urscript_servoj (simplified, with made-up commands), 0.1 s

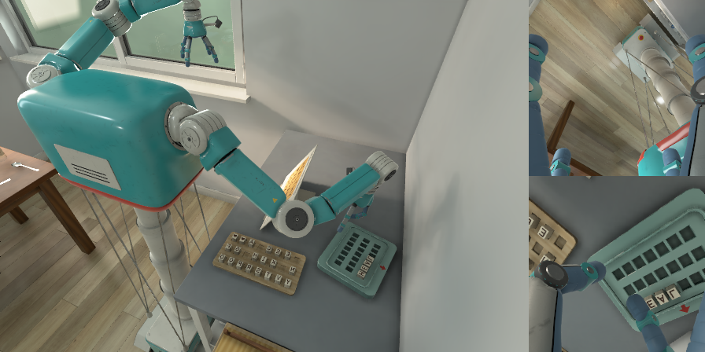R joints -11 51 42 83 59 -115 65, 201 -667 210, 0 25 -97, -11 -96 -25, 29, tips 0 -21 123, 96 0 109, 0 21 123, -96 0 109. L joints 115 24 -68 70 -67 104 -16, 417 -17 567, 0 0 -100, 0 -100 0, 126, tips 0 73 123, 73 0 123, 0 -73 123, -73 0 123. Torso joints 673. Base. Camera -476 -656 894, 70 30 -65, 39 -92 0
right: servoj([-0.2002, 0.8874, 0.7412, 1.4461, 1.0319, -2.0143, 1.1346])
right: rq_move(197)
right: set_thumb([0.000, -0.021, 0.123])
right: set_index([0.096, 0.000, 0.109])
right: set_middle([0.000, 0.021, 0.123])
right: set_ring([-0.096, 0.000, 0.109])
left: servoj([2.0126, 0.4250, -1.1909, 1.2138, -1.1683, 1.8145, -0.2744])
left: rq_move(0)
left: set_thumb([0.000, 0.073, 0.123])
left: set_index([0.073, 0.000, 0.123])
left: set_middle([0.000, -0.073, 0.123])
left: set_ring([-0.073, 0.000, 0.123])
set_torso([0.673])
set_base([0.000, 0.000, 0.0000])

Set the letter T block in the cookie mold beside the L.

right: servoj([-0.2763, 0.9594, 0.6840, 1.5699, 1.2972, -2.0238, 1.2984])
right: rq_move(196)
left: servoj([2.0150, 0.4249, -1.1900, 1.2115, -1.1674, 1.8163, -0.2749])
set_torso([0.672])
